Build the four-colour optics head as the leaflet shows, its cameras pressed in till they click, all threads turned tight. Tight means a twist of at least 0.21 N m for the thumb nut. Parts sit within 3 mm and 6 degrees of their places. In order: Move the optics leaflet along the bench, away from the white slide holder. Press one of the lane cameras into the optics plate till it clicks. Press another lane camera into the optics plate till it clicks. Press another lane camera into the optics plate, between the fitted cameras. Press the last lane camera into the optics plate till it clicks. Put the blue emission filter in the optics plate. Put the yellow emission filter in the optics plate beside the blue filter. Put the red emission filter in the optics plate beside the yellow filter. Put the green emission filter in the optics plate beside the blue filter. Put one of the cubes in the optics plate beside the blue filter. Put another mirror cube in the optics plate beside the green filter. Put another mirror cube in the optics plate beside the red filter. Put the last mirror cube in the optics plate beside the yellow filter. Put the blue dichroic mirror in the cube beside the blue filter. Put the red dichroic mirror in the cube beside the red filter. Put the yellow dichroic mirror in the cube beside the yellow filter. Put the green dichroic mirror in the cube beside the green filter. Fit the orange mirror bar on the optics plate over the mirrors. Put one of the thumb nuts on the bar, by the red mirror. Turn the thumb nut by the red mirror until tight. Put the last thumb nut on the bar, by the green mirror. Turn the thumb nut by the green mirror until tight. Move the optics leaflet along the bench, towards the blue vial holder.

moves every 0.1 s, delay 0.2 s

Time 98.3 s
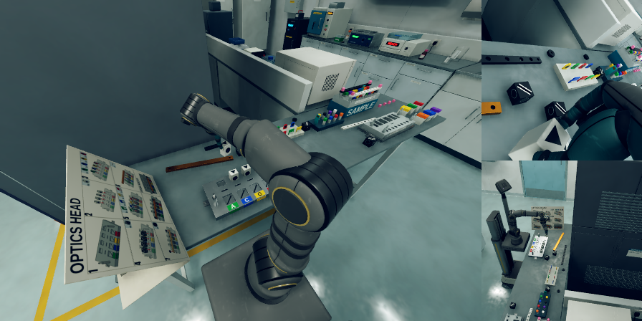C546 R484601359500600501567500575016t516519604i512559605m506537553e523548281

R491553482499524500500
R495550490499521500500
R498543495499516500500
R500530498500510500500
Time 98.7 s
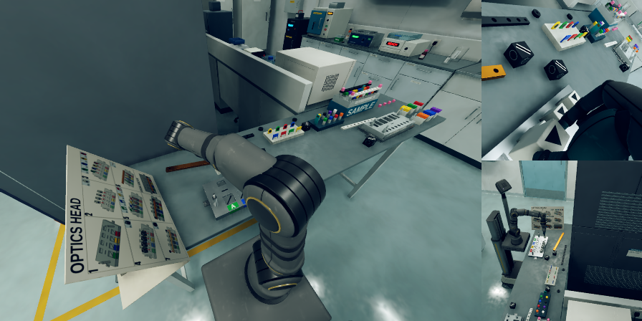C546 R480616352500600501583499556016t516519604i512559605m506537553e511549280

R501517499t500531488
hold
hold
hold
